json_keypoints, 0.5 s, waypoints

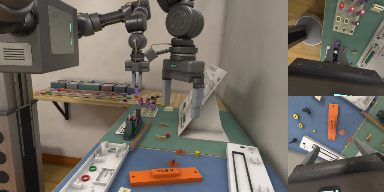R 570 -321 193, 0 -1 -100, -50 86 -1, 110. L 426 126 161, 0 1 -100, 99 -14 0, 16. Camera 494 -832 337, -3 97 -23, 100 4 3
{"right": {"points": [569.9, -320.5, 312.7, 603.1, -377.3, 193.1, 537.5, -265.0, 192.3]}, "left": {"points": [426.2, 124.5, 281.4, 444.0, 123.1, 161.4, 408.8, 128.1, 161.4]}}

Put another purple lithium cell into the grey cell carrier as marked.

{"right": {"points": [570.2, -320.1, 313.3, 603.3, -376.8, 193.7, 537.6, -264.6, 192.9]}, "left": {"points": [417.8, -1.7, 263.3, 432.8, -3.5, 143.3, 403.4, 0.7, 143.2]}}
